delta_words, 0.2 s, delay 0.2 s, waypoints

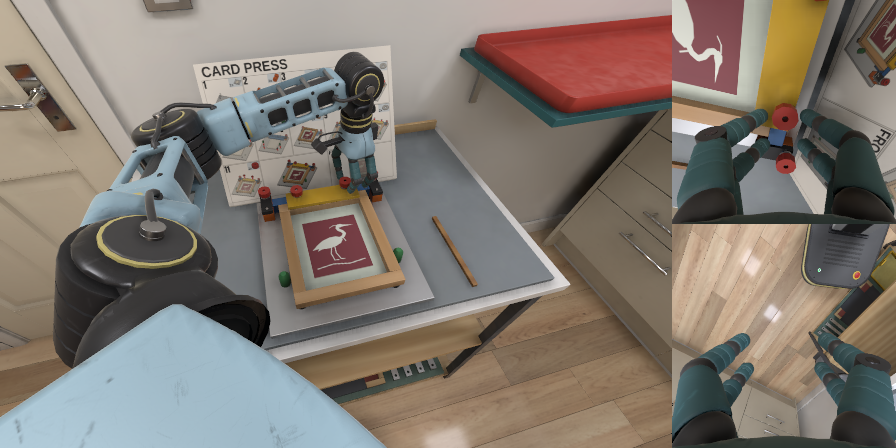R 429 381 -117, -1 100 0, -78 0 63, 70, tips 19 -43 131, 19 43 131, -19 43 131, -19 -43 131. L 37 451 511, 0 100 0, -46 0 89, 32, tips 19 24 131, 19 -24 131, -19 -24 131, -19 24 131. Base. Head 46 50. Camera 534, 0 77 64, 100 0 0

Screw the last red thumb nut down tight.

R right 0 tipaway 0 close 1t500500500i500500500m500500500r500500500 L left 17 away 11 ccw 63 close 1t500500500i500500500m500500500r500499500 B500500500 E497500
